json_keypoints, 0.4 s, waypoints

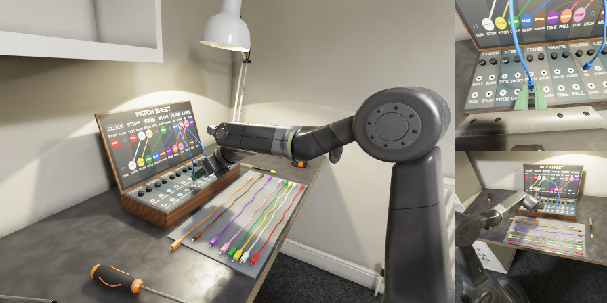R 713 109 840, 65 34 -68, 46 -89 0, 10. Camera 66 427 1183, 78 -52 -33, -54 -84 5
{"arm": {"points": [634.5, 67.9, 921.2, 706.0, 122.2, 840.2, 719.8, 95.7, 840.2]}}

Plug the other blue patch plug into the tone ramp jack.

{"arm": {"points": [634.7, 68.1, 920.9, 708.3, 118.1, 839.8, 717.5, 100.4, 839.8]}}
